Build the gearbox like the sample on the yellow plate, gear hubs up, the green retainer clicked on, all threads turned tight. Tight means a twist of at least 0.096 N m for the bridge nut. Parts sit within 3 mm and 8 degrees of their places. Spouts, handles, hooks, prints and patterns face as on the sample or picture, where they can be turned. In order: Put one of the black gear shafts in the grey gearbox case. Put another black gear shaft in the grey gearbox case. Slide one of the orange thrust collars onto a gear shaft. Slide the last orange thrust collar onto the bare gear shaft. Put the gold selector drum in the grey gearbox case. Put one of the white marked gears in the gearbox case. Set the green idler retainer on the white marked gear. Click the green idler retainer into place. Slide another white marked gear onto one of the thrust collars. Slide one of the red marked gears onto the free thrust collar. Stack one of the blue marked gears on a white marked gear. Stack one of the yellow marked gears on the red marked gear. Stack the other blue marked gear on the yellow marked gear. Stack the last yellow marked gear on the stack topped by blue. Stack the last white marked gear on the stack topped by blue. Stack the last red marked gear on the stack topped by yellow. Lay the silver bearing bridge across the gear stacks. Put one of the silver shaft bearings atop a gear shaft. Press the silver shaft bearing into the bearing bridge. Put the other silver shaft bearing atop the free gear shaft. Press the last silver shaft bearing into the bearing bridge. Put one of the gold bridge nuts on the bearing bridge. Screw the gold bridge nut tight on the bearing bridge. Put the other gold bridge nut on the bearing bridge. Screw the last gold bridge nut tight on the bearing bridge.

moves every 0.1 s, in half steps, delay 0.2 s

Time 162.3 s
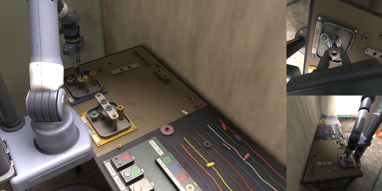C541 R423702532500600499538500593031e424586471

hold
hold
R502506499
R502512499
R501516497
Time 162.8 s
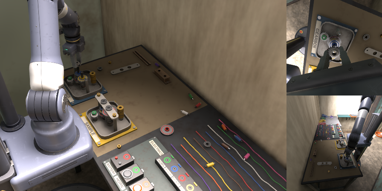C541 R423703531500600499538500593031e424586471

R501516497
R501520497
R501524497
R499526498
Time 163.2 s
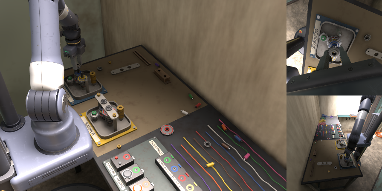C541 R424706531500600499538501593031e424587473

R499524498
R501518497
R501512497
R502506499
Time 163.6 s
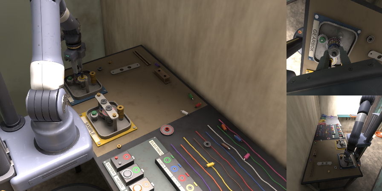C541 R423712531500600499538501593031e424590477

hold
hold
R501502497500500500510
R501502497500500500509
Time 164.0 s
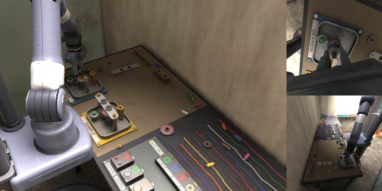C541 R424713531500600499538501593031e424590477

hold
hold
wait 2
R500486500
R500470500
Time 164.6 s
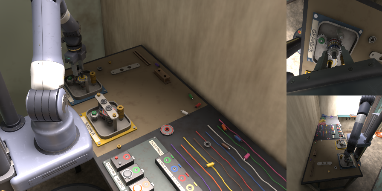C541 R424714531500600499538501593040e424590478

R501446497
R504430495500500500529
R517434486
R534452475
